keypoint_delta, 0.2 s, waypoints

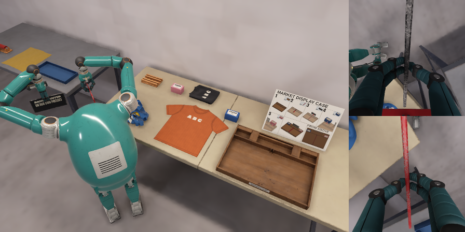R -636 1187 1470, 0 100 0, -89 0 -45, 2, tips 0 -9 145, 12 10 146, -12 10 147. L -891 1157 1333, 0 100 0, -44 0 90, 2, tips 0 8 145, 12 -11 146, -12 -10 146. Base. Camera 2176, -1 71 71, 100 1 0

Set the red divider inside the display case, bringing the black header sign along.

R501500500496499498504499502t500525485i500479490m500478489 L501500500502499496498499504t500477487i500519490m500519490 B454479365
